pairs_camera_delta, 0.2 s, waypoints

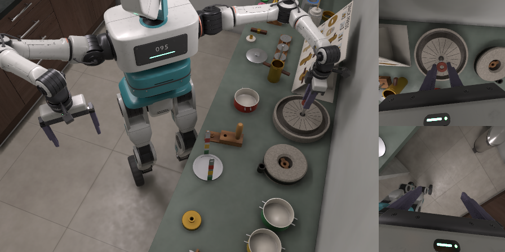R -374 33 1114, 0 58 81, -93 30 -21, 128. L 483 -99 1375, -1 58 82, -15 81 -57, 33. Base. Camera 1197, 0 -58 -81

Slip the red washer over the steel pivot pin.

R: position x=+0 y=+0 z=+0 | L: position x=+7 y=+9 z=+15 rotation rx=-0.1 ry=+0.6 rz=-0.4 grip=-33 | base forward=+0 left=+0 turn_left=+0.0
